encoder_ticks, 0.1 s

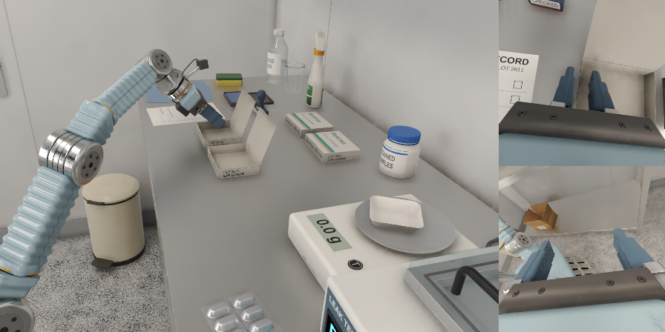R joints -22 -11 -41 88 34 93 109, 389 -301 937, 30 82 -50, 85 -47 -26, 94. L joints 67 14 -36 42 47 76 130, 179 826 927, 51 51 -69, 71 -71 0, 25. Torso joints 252. Camera 790 -110 1363, -42 78 -46, 87 49 2
1794,1926,1582,3052,2438,3102,3287,94,2808,2205,1634,2529,2588,2908,3531,25,252

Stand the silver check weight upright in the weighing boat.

1794,1926,1582,3052,2438,3102,3287,94,2812,2208,1634,2522,2591,2913,3532,21,252
